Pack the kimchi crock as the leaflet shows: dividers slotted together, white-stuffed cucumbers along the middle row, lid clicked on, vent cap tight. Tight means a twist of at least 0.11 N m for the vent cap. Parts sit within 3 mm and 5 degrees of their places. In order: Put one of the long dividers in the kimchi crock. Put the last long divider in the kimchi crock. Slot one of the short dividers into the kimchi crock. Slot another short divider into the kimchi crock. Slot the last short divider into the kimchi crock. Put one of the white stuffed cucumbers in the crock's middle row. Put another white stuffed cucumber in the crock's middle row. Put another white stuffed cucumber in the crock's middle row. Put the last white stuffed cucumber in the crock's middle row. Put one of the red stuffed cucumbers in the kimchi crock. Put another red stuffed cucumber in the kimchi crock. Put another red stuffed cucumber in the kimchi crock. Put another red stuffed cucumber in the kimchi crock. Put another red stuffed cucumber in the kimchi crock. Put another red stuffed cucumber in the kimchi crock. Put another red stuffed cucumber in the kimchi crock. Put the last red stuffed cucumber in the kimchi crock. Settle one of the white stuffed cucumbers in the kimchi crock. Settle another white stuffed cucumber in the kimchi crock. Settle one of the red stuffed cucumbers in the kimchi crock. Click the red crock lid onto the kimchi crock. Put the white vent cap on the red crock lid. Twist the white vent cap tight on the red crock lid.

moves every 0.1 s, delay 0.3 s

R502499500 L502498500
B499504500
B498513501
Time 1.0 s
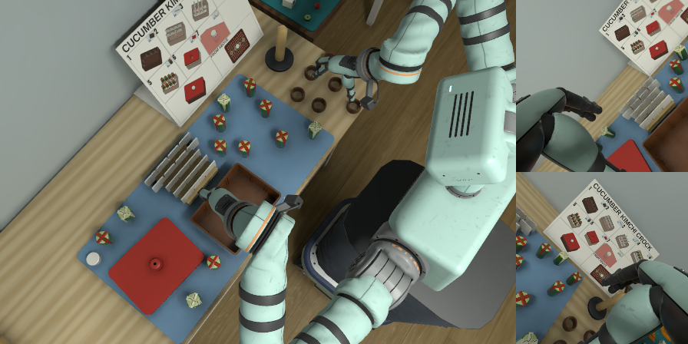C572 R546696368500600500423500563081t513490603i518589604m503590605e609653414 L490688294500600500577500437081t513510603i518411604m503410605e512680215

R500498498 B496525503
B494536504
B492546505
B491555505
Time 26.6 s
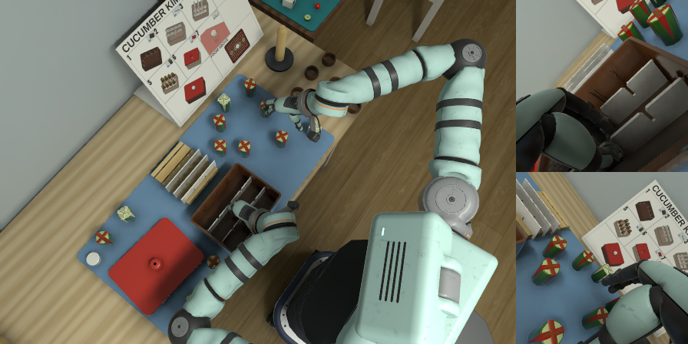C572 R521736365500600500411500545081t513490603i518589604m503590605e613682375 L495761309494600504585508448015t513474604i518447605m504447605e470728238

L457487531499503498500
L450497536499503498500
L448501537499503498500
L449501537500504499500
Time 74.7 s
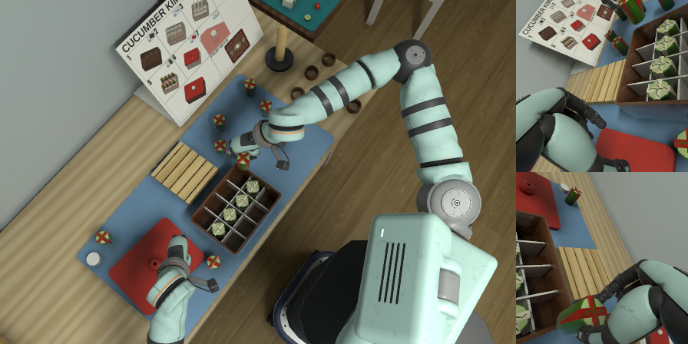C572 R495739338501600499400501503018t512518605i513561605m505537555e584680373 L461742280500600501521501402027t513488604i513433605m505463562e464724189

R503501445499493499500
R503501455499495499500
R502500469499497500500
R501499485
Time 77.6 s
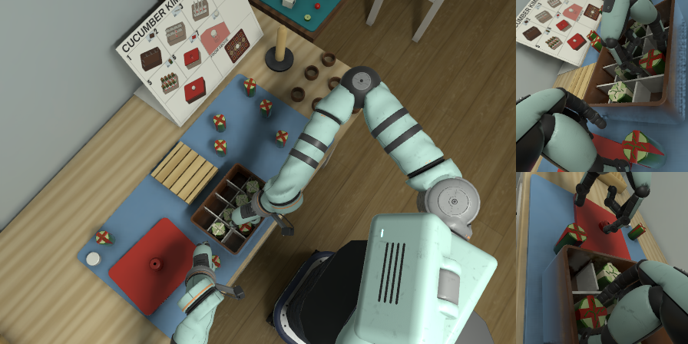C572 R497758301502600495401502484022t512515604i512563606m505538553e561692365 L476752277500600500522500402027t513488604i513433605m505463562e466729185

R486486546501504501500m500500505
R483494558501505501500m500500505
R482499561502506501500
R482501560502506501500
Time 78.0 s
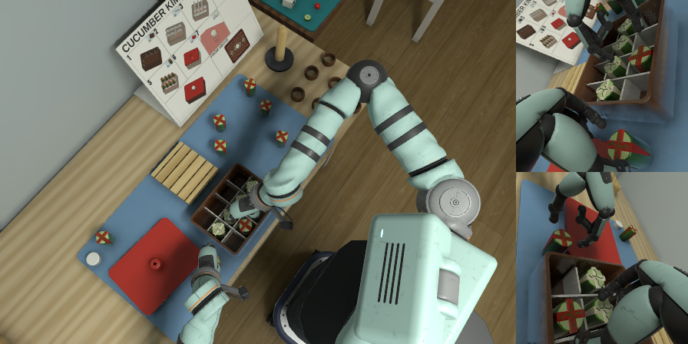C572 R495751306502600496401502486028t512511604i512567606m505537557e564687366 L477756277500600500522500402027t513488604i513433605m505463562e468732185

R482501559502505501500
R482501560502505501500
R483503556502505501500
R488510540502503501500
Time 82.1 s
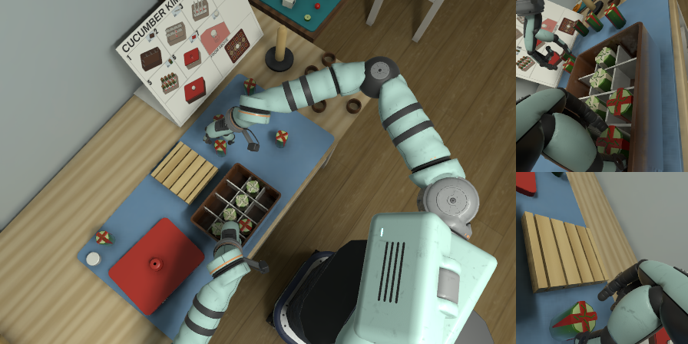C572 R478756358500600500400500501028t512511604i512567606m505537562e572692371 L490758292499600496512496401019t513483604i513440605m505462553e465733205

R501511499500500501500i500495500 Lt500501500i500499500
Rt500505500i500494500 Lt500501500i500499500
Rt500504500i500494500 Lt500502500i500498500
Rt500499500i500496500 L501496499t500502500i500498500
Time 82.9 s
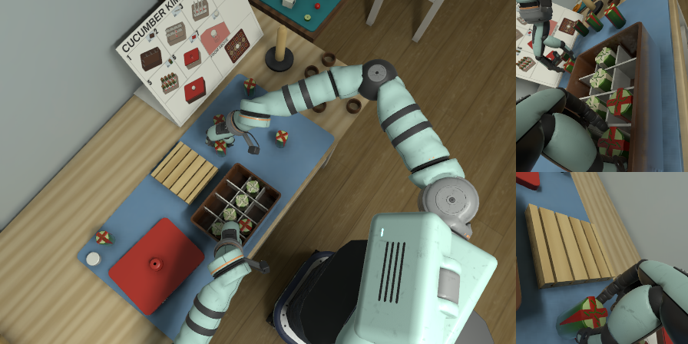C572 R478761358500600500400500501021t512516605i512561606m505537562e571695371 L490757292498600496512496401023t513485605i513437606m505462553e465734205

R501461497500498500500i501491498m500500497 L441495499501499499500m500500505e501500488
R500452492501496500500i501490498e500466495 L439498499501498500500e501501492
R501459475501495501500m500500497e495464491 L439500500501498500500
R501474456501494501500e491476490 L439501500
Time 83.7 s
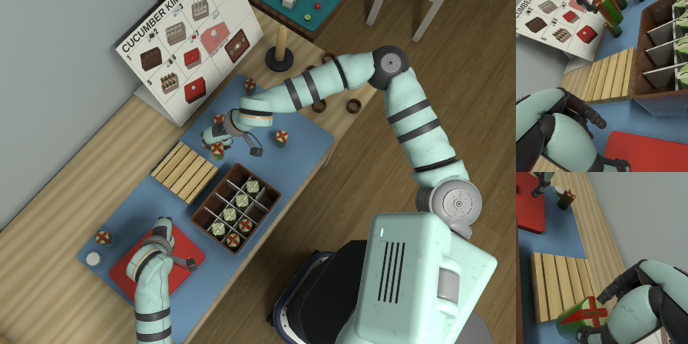C572 R478739344498600502400498493019t513517604i512559605m505537556e571679368 L447750292500600497515497401028t513489605i513433606m505463562e463728201

R501501456500497501500 L440500501
R501500470500498500500 L444502501501498502500
R502500484 L461508501
L479513501
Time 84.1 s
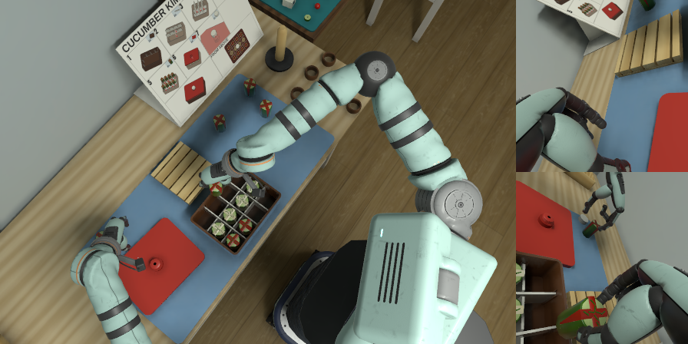C572 R478741320496600503401497487019t513517604i512559605m506537554e563676363 L419751292501600500517499401028t513489605i513433606m505463562e462725209

L492510500
hold
hold
hold
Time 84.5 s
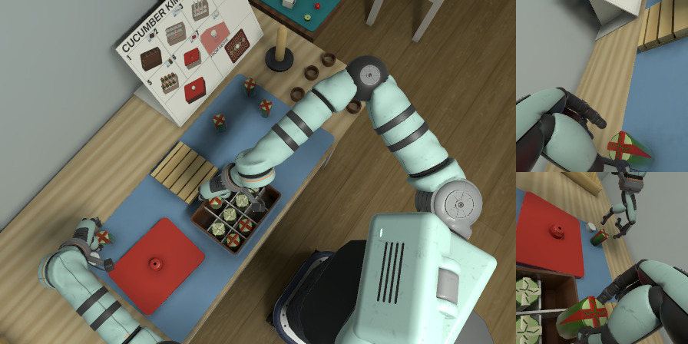C572 R478741314496600503401497485018t512517604i512559605m506537553e559676360 L404755292501600501518501402028t513489605i513433606m505463562e461720222

L502498500500500500500
hold
R502498501
hold
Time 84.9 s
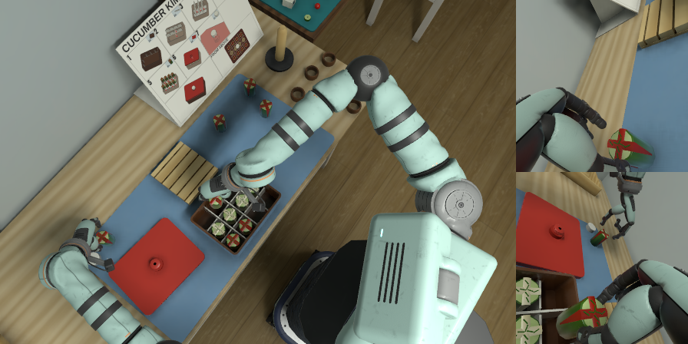C572 R478741314496600503401497485018t512517604i512559605m506537553e559676360 L404756292500600500519500402028t513489605i513433606m505463562e462720222

hold
hold
R500510500499499500500
R500523500499498499500
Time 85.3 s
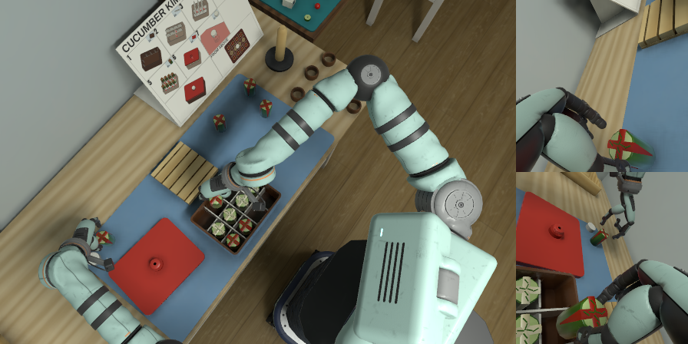C572 R478741315496600503401497485018t512517604i512559605m506537553e560676360 L404756292500600500519500402028t513489605i513433606m505463562e462720222

R500530500
R501531500500499500500
R502525499
R502517500
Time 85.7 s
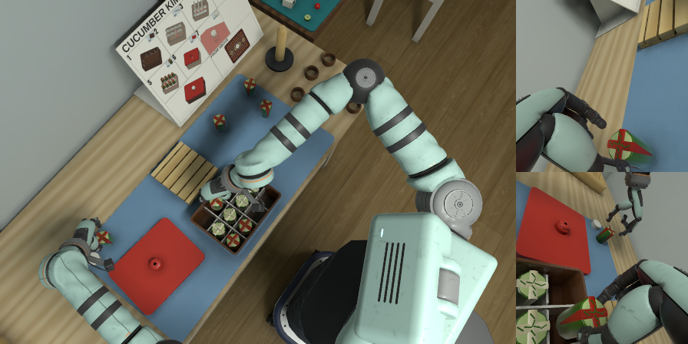C572 R478748315498600502401498484018t512517604i512559605m506537553e558679360 L404756292500600500519500402028t513489605i513433606m505463562e462720222

R501508500
hold
hold
hold
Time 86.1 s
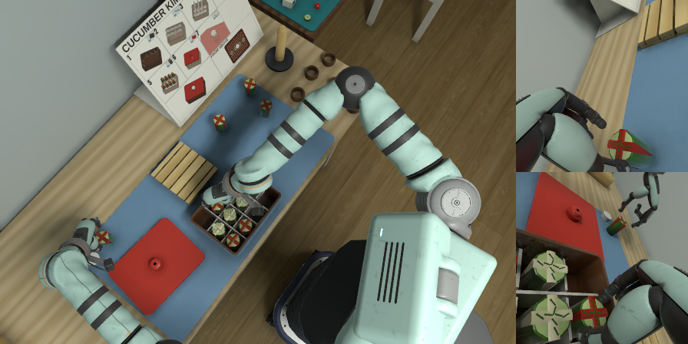C572 R478758315498600502401498483018t512517604i512559605m506537553e556686361 L404756292500600500519500402028t513489605i513433606m505463562e462720222

R502499500t500505499i501495499 L503507500t500495500i500505500
Rt500499500i500499500 L503514500
Ri500501500 L502510499t500495500i500505500
Rt500499500i500502500 L502502499t500495500i500506500
Rt500498500i500503500 Li500507500
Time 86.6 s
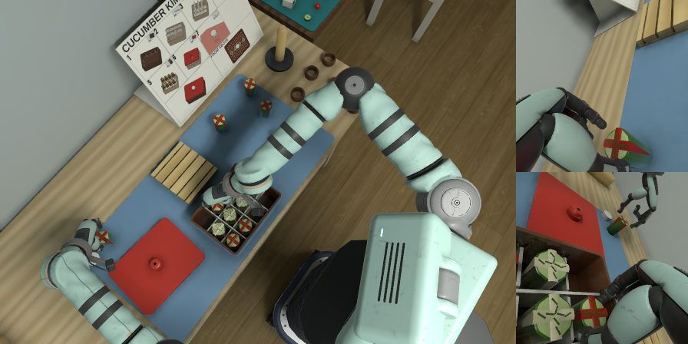C572 R478759315497600502401498483019t512517604i512559605m506537553e556687361 L404758292500600500519500402025t513487605i513435606m505463562e462721222

R501497500t500497500i500503500 Lt500499500i500503500
R501486500500501500500t500494500i500507500m500499503 Lt500495499i501506498m500500499
R504475503500502500500i500508500m500499506 L502496499t500491498i501509497m500500497
R517477517499506499500t500498500i500505500m500499506 L502486499500499500500t500490498i501509498
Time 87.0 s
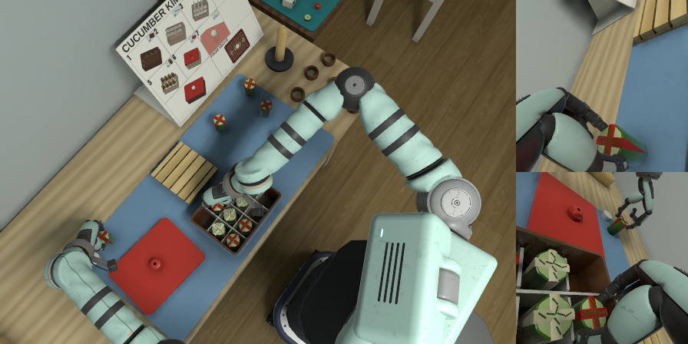C572 R478759315497600502401498483022t512515604i512562605m506537553e556687361 L404760292500600501519501402020t513484605i512439606m505463562e462722222

R530484532499510499500i500501500m500500505 L502474499500496500500t501489498i501510498m500500497
R538492541500512500500t500501500m500501504 L505460500500488501500m500500497
R541498545500513500500 L509451502500479501500
R542501546499514499500 L526459505501471501500m500500497
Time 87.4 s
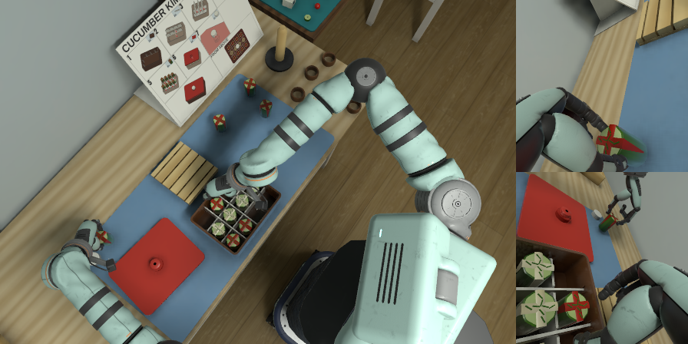C572 R482751320498600501401498490029t512510604i512569605m506536559e561682363 L404757292500600500520500402019t513483604i513440605m505463559e462721222

R541502546499514498500 L544474508501465501500
R541502545500514498500m500500501 L554489509501464501500
R541501545500513499500 L557498510502464501500m500500498
R540502545500512499500 L558501511502465501500
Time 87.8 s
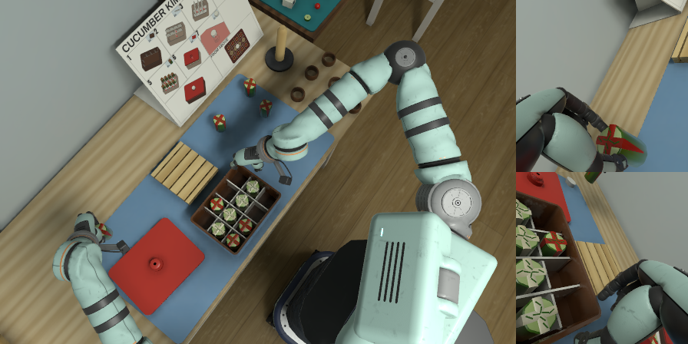C572 R499750339498600501400498509029t512511604i512568605m506537562e581680372 L411740294498600500553501415018t513483604i513440605m505463556e460717214

R538504542500510499500 L559501512501465500500
R527510529500507499500 L559501512500466500500m500499498
R515515515 L558501512500468500500e504475544
R506510506 L554501511500473501500e504453543
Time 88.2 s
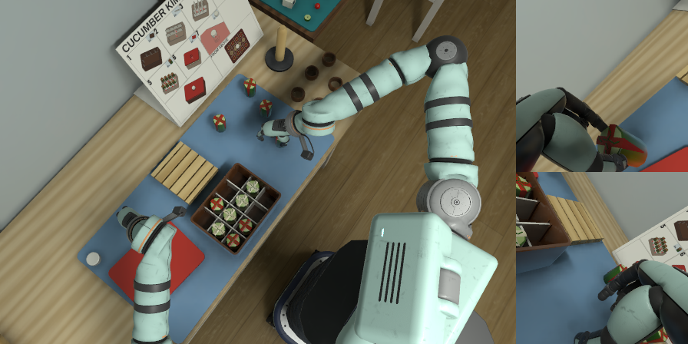C572 R516751359499600500404499528029t512511604i512568605m506537562e602680375 L436739298495600501589505455018t513483604i513440605m505463554e460718213

L551500510500477501500e510430544
R500499498500501500500 L543499507499482500500e520414541
L532498503499487499500e530416535
L517496500500492499500e526444522
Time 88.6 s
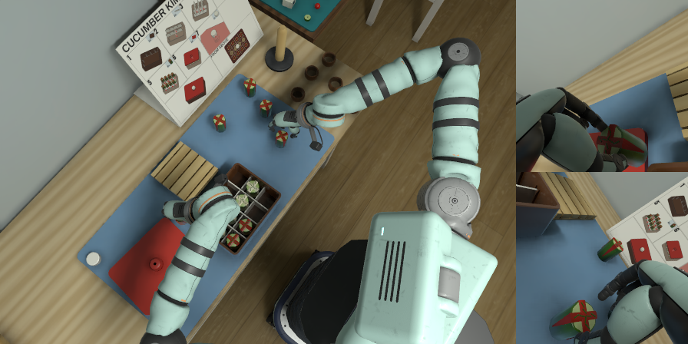C572 R522756366500600500405500532029t512511604i512568605m506537562e610681376 L460741304493600501600507497019t513483604i513440605m505462552e461706230

L505496499500496499500e513478510
Le503495502
hold
L500497499
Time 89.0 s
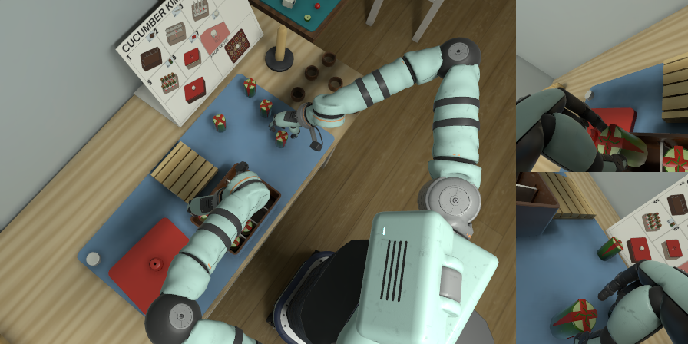C572 R522756366500600500405500533029t512511604i512568605m506537562e610682376 L472741306492600499599508514019t513483604i513440605m505462552e471674244

hold
hold
hold
R500498498
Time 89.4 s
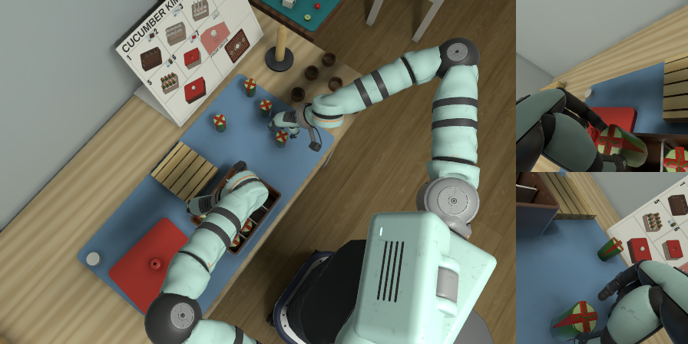C572 R522756366500600500405500533029t512511604i512568605m506537562e610682376 L471741306493600499599507515019t513483604i513440605m505462552e472672244

hold
hold
L501510498
L502522498e503508510
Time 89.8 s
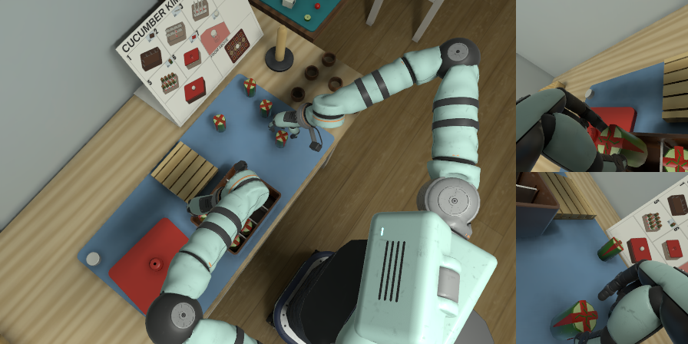C572 R522756365500600500405500533029t512511604i512568605m506537562e610682376 L471741306493600499599507515019t513483604i513440605m505462552e472672245

L502529498e505505511
L501530498e506507513
R500498498 L500524499e505507511
L500516499e503507508
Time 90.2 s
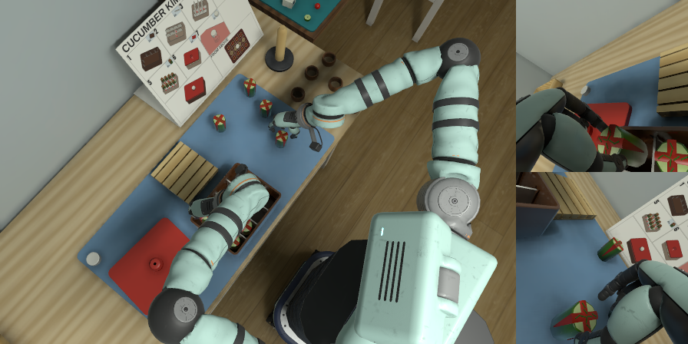C572 R522756365500600500405500533029t512511604i512568605m506537562e610682376 L472748305493600499599507515019t513483604i513440605m505462552e472674246

L501508498e501505504
hold
hold
hold
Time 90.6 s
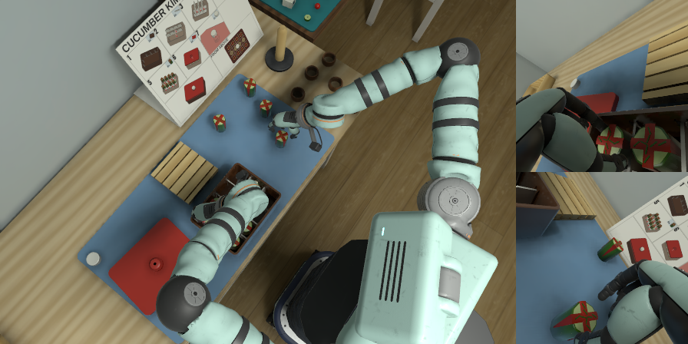C572 R522756365500600500405500533029t512511604i512568605m506537562e610681376 L472758305493600499599507515019t513483604i513440605m505462552e475676251

R500507499t500505500i500495500 Lt500495499i500505499
R500514499 Lt499500500i500501500
R500510499i500495500 L500500499t500501500i500499500
Rt500504500i500494500 Lt500502500i500499500
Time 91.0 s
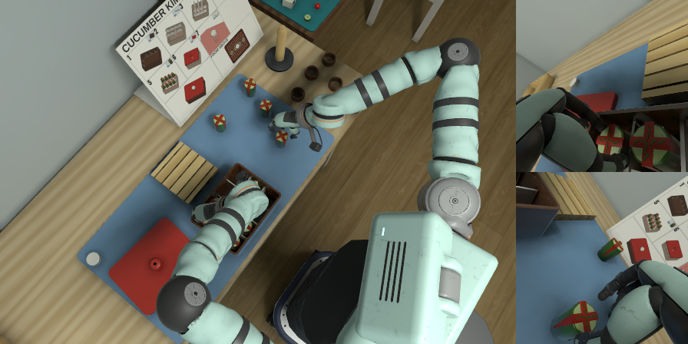C572 R522756365500600500405500533029t512511604i512568605m506537562e610681376 L472758305493600499599507515019t513483604i513440605m505462552e475676251

Rt500504500i500494500 Lt500503500i500498500
Rt500501500i500499500 L500498498t500504500i500498500
Rt501503499i501496499m500500499 L500488498500503500500t500507501i501495500m500501504
R501496499t501508499i502492498m500500497 L499477496500509500500t500506500m500500505
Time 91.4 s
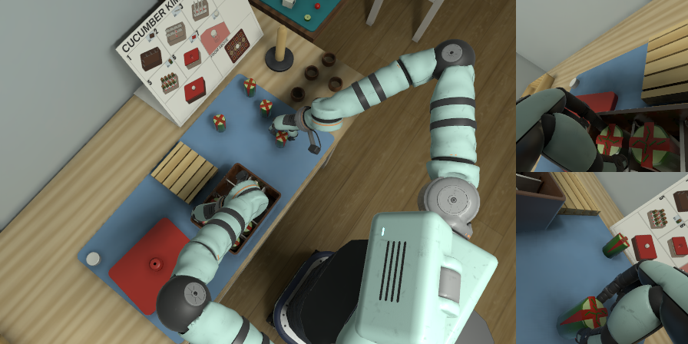C572 R522760365500600500405500533022t512515604i512563606m506537562e608684376 L472758305493600499599507515021t513483604i512438605m505462552e475676251

R501487498500499500500t501510498i501490498 L495472489499522499500t500503500i500497500m500500506
R500474498500498500500i501490498m500500497e503485496 L490474480499535499500t499500500m500500505
R499459496500496500500t501510498m500500497e507480494 L485480473499541498500t500499500m500500504
R497450491500493499500 L483484470499543498500m500501504
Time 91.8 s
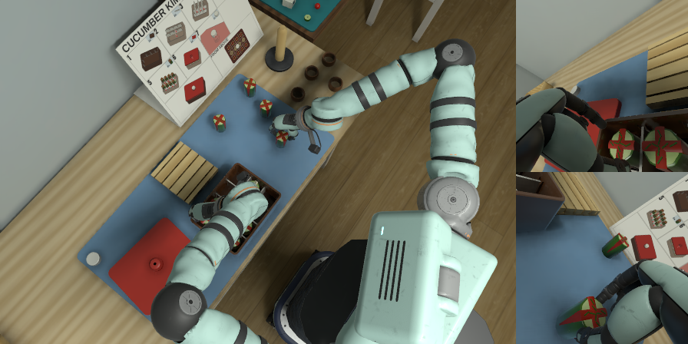C572 R522760365500600500405500532020t513516604i513560605m506537561e609683376 L471752305494600499600506504029t513489605i513433605m505463556e474673248

R492460475500489499500m500500497 L483486470499543498500
R486476457499487499500 L484487471499543498500
R483490447498487499500 L482487470499542498500
R482498444499487499500m500500498 L482487469499540498500
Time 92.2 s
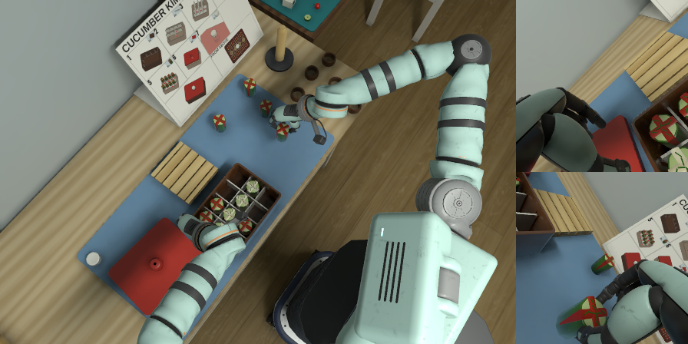C572 R521742363500600500403500525018t513517604i513560605m506537558e612676374 L465744293496600500583503445028t513489604i512433605m505463561e462674218

R482501443499488499500 L484487474500531498500
R482502443498489499500e454497495 L487489480500521498500
R482502444498489500500m500501498e452498491 L494493489500511499500
R483501447499490500500e453499488 L499497497
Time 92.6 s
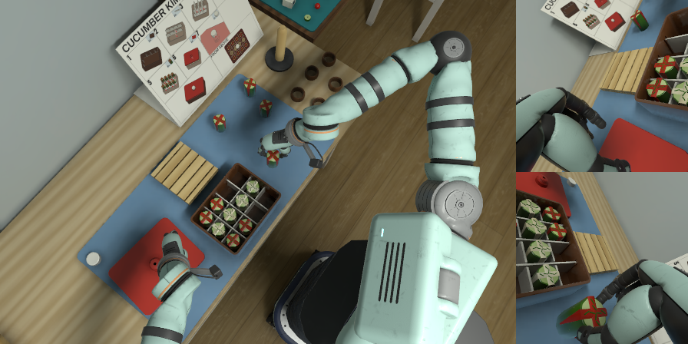C572 R514739343502600499400502507018t513517604i513560605m506537556e601673373 L459739282498600500542500409028t513489604i512433605m505464562e463677189

R487501458499493500500
R492500471499496500500
R497499485
R500499495
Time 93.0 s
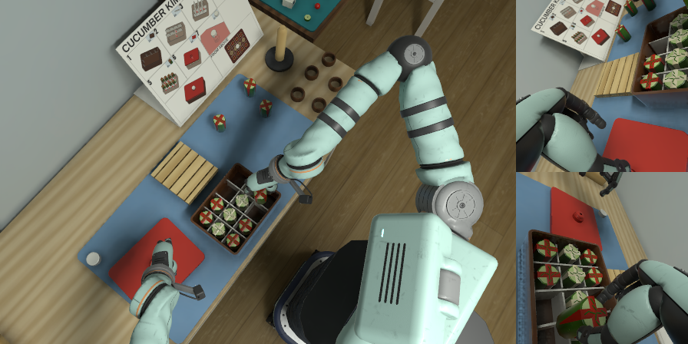C572 R505740316504600498401504490019t513517604i513560605m506538553e580672369 L455737277499600500523500403028t513489604i512433605m505464562e466677182

hold
hold
hold
hold
